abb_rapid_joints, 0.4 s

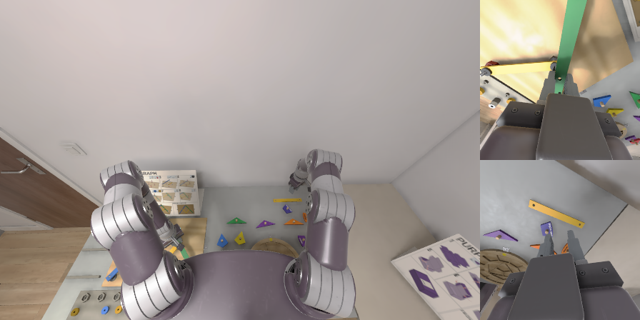R joints 17 66 14 67 1 33 -52, 528 -330 130, 1 0 -100, 57 -82 0, 30. L joints 32 52 37 109 -3 -18 10, 268 312 77, 2 -1 -100, 63 -78 2, 21. Torso joints 872. Base. Camera 22 0 955, 67 -1 -74, -2 -100 0
T_ROB_R: MoveAbsJ [17.0,65.9,13.9,66.8,0.5,32.8,-51.9], vmax, fine, tool0;
T_ROB_R: g_MoveTo 30.3;
T_ROB_L: MoveAbsJ [31.5,52.0,36.7,108.7,-2.8,-18.0,10.1], vmax, fine, tool0;
T_ROB_L: g_MoveTo 21.3;
Set_torso [871.9];
Set_base [0.0,0.0,0.0];

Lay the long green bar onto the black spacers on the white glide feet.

T_ROB_R: MoveAbsJ [17.0,65.9,13.9,66.8,0.4,32.8,-51.8], vmax, fine, tool0;
T_ROB_L: MoveAbsJ [34.8,52.7,36.2,107.4,-0.8,-16.7,2.9], vmax, fine, tool0;
T_ROB_L: g_MoveTo 0.0;
Set_base [0.0,0.2,0.0];
